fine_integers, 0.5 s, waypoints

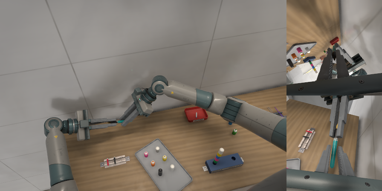R 659 127 119, 7 71 -70, 100 -9 0, 20. L 663 175 137, -8 -93 -36, 86 -25 45, 11. Base. Camera 108 246 928, 61 -26 -75, -43 -90 -4
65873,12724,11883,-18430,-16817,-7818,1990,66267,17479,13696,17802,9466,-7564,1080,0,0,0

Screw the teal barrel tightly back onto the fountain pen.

65810,12330,13001,-18427,-16807,-7798,0,66341,17481,13753,17846,9295,-7457,0,-5,13,4
